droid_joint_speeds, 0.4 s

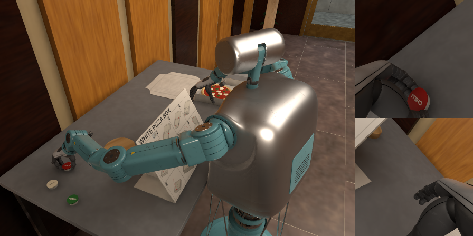R joints 65 66 -58 132 58 -69 39, 453 -218 132, 0 0 -100, 90 43 0, 96, tips 15 -12 123, 22 106 124, 4 106 126. L joints 73 44 -66 53 45 -54 46, 669 468 19, 0 0 -100, -86 -50 0, 32, tips 15 -24 124, 22 -72 125, 4 -71 124. Torso joints 259. Base. Camera -261 744 885, 55 -59 -59, -74 -67 -2

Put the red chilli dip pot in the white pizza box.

[0.00, 0.00, 0.00, 0.00, 0.00, 0.00, 0.00, 0.00, 0.000, 0.000, 0.000, 0.000, 0.000, 0.000, 0.000, 0.000, 0.000, 0.17, 0.12, 0.04, 0.22, 0.06, -0.28, -0.04, 0.82, 0.000, 0.000, 0.000, 0.000, 0.000, 0.000, 0.000, 0.000, 0.000, 0.001, 0.000, 0.000, 0.000]
